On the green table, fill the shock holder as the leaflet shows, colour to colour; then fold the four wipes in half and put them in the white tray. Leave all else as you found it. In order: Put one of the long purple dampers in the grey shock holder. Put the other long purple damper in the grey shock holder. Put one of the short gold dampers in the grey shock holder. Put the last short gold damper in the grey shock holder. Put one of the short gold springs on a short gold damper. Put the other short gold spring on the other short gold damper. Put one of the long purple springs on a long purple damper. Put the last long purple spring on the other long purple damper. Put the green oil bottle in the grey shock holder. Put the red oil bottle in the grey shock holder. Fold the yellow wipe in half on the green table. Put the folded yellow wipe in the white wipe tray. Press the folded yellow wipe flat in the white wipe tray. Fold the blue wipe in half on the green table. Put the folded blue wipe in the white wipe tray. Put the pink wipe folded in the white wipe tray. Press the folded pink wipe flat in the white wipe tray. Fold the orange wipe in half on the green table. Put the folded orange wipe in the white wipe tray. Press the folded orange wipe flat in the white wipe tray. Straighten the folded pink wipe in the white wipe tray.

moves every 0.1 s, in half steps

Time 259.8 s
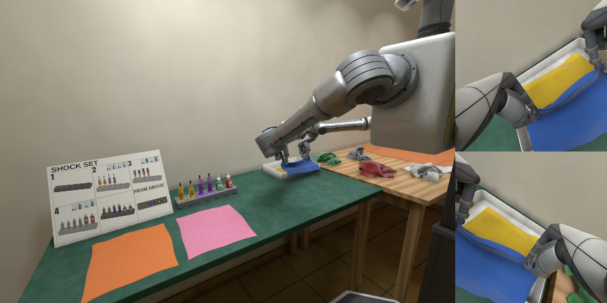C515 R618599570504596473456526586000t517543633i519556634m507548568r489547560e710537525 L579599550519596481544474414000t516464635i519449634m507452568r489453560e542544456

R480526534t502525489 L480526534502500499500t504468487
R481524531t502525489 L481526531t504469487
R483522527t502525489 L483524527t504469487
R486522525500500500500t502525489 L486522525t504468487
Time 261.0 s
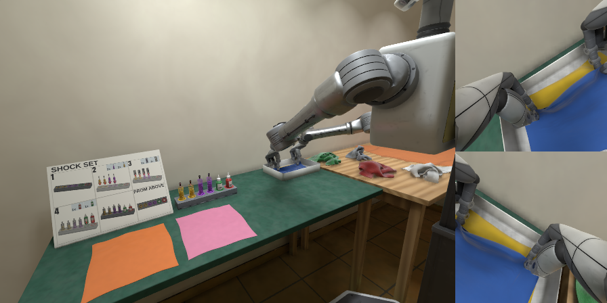C515 R610612585504596473456526586000t517543633i519556634m507548568r489547560e692540526 L572612564520596481544474414000t516464635i519449634m507452568r489453560e555541465

Rt502525489 Lt504469487
Rt502525489 Lt504468487
Rt502525489 Lt504468487
Rt502525489 Lt504468487
Rt502525489 Lt504469487
R498496497t502525489 Lt504469487
R496496495t502525489 Lt504468487
Rt502525489 Lt504468487
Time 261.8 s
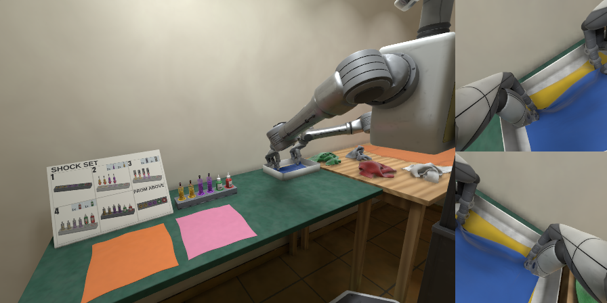C515 R610612585504596473456526586000t517543633i519556634m507548568r489547560e692540526 L571612565520596481544474414000t516464635i519449634m507452568r489453560e555541465

Rt502525489 Lt504468487
Rt502525489 Lt504469487
Rt502524490i504478489 Lt504470488i505523488
Rt501515494i502487494m500500502r500499503 Lt502479493i502512494m500501504r500501503
Rt499500499i499503499m500499505r500499506 Lt500494498i499494500m500501506r500501506
Rt498492501i498511501m499499511r500496508 Lt500502499i498484501m500503509r500503509
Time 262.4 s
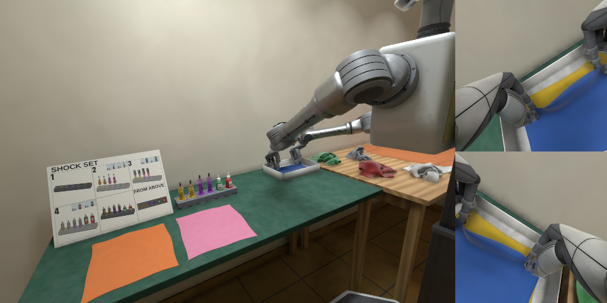C515 R610612585504596473456526586000t517542633i518558634m507548571r489546564e692540526 L571612565520596481544474414000t516462634i518445635m507453572r489454564e555541465

Rt498490501i498512501r500497508 Lt499504500i498483501m500501508r500503508
Ri498511502r500499505 Li498486501m500501504r500501505
Rt499496501i499504501m500500502r500500503 Li499495501m500500502r500500502
Rm500500501 Lm500499502r500500501
Rt500501500i500499500
